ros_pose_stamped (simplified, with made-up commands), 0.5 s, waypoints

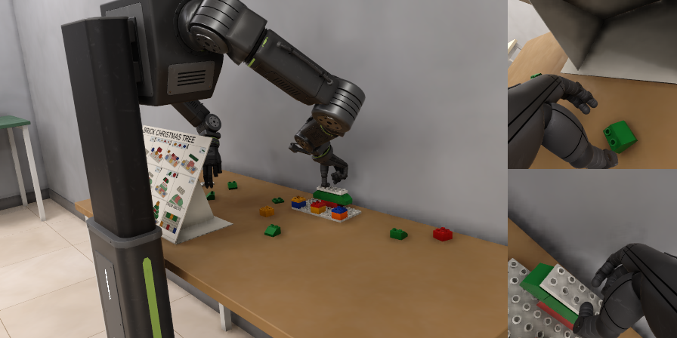R 524 -64 70, 1 0 -100, 100 6 1, 12, tips 14 20 90, 15 54 92, 6 36 62, -8 34 56, -18 32 50. L 329 321 61, 0 0 -100, 56 83 0, 56, tips 12 -5 104, 20 -74 105, 6 -74 106, -9 -34 56, -18 -33 50. Base. Camera -491 -1044 506, 58 78 -25, 79 -61 -8
right_pose: {position: {x: 0.5244, y: -0.0636, z: 0.0696}, orientation: {x: 0.687, y: 0.727, z: 0.003, w: 0.004}}
right_gripper: {position: 0.0124}
right_thumb: {thumb_x: 0.0139, thumb_y: 0.0203, thumb_z: 0.0904}
right_index: {index_x: 0.0146, index_y: 0.0543, index_z: 0.0915}
right_middle: {middle_x: 0.0055, middle_y: 0.0363, middle_z: 0.0620}
right_ring: {ring_x: -0.0082, ring_y: 0.0337, ring_z: 0.0556}
right_little: {little_x: -0.0179, little_y: 0.0323, little_z: 0.0498}
left_pose: {position: {x: 0.3294, y: 0.3205, z: 0.0606}, orientation: {x: -0.294, y: -0.956, z: -0.001, w: 0.001}}
left_gripper: {position: 0.0559}
left_thumb: {thumb_x: 0.0123, thumb_y: -0.0051, thumb_z: 0.1045}
left_index: {index_x: 0.0199, index_y: -0.0736, index_z: 0.1052}
left_middle: {middle_x: 0.0057, middle_y: -0.0737, middle_z: 0.1056}
left_ring: {ring_x: -0.0086, ring_y: -0.0337, ring_z: 0.0558}
left_little: {little_x: -0.0178, little_y: -0.0333, little_z: 0.0496}
base: {forward: 0.0000, left: 0.0000, turn_left: 0.000}

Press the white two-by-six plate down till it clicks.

right_pose: {position: {x: 0.5247, y: -0.0635, z: 0.0664}, orientation: {x: 0.687, y: 0.727, z: 0.003, w: 0.004}}
right_gripper: {position: 0.0013}
right_thumb: {thumb_x: 0.0146, thumb_y: 0.0265, thumb_z: 0.0905}
right_index: {index_x: 0.0154, index_y: 0.0448, index_z: 0.0917}
right_middle: {middle_x: 0.0055, middle_y: 0.0366, middle_z: 0.0619}
right_ring: {ring_x: -0.0082, ring_y: 0.0337, ring_z: 0.0554}
right_little: {little_x: -0.0174, little_y: 0.0324, little_z: 0.0492}
left_pose: {position: {x: 0.3293, y: 0.3204, z: 0.0606}, orientation: {x: -0.294, y: -0.956, z: -0.001, w: 0.001}}
left_gripper: {position: 0.0558}
left_thumb: {thumb_x: 0.0122, thumb_y: -0.0054, thumb_z: 0.1045}
left_index: {index_x: 0.0199, index_y: -0.0737, index_z: 0.1052}
left_middle: {middle_x: 0.0057, middle_y: -0.0731, middle_z: 0.1056}
left_ring: {ring_x: -0.0087, ring_y: -0.0337, ring_z: 0.0559}
left_little: {little_x: -0.0176, little_y: -0.0334, little_z: 0.0496}
base: {forward: 0.0002, left: -0.0002, turn_left: 0.001}
